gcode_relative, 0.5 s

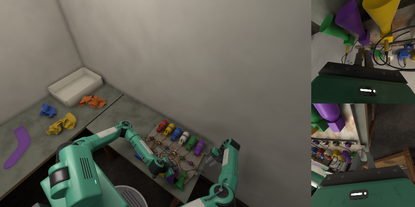R 682 -310 105, -48 21 -85, 15 -94 -31, 22. L 512 -156 81, 63 -30 -71, 45 89 1, 9. Base. Camera 154 -285 1145, 48 44 -76, 69 -73 1

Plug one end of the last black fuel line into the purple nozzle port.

T2 G91 G1 X-0.1 Y-0.2 Z-12.0 A0.0 B0.0 C0.0 S0.0
